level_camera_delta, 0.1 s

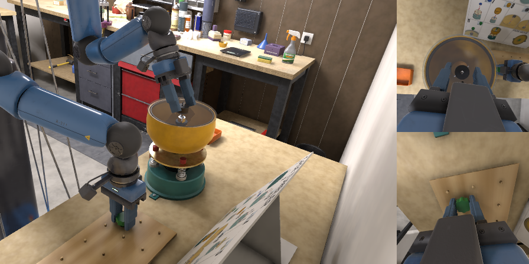R -115 545 539, 0 100 0, 85 0 -52, 32. L -2 316 746, 41 86 -30, -59 0 -81, 54. Camera 572, 6 47 88, 99 -12 0

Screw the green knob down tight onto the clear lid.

R500499500500500500468 L500499500500500500499
